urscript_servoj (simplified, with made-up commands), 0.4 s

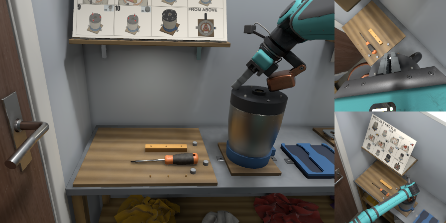R joints -4 -19 115 34 76 99, 487 149 242, 13 56 -82, 98 -21 1, 8. Base. Camera -225 185 451, 89 22 -41, 25 -97 3
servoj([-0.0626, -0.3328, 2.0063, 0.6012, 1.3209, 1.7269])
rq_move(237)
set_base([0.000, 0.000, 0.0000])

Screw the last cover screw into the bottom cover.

servoj([-0.2166, -0.4516, 2.0845, 0.2944, 0.9653, 2.6050])
rq_move(255)
set_base([0.000, 0.000, -0.0002])
